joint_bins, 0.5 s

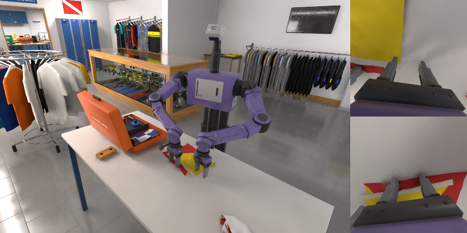R joints 67 17 88 74 -82 -91 -69, 521 -36 14, 0 0 -100, -41 -91 0, 55. L joints 64 33 97 82 -82 -95 54, 539 150 34, 0 0 -100, 42 91 0, 56. Torso joints 826. Base. Camera 1385 456 776, -79 -45 -41, -51 86 2

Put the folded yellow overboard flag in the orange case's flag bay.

130 127 129 128 131 125 130 150 126 146 120 194 126 116 185 153 129 128 128 128
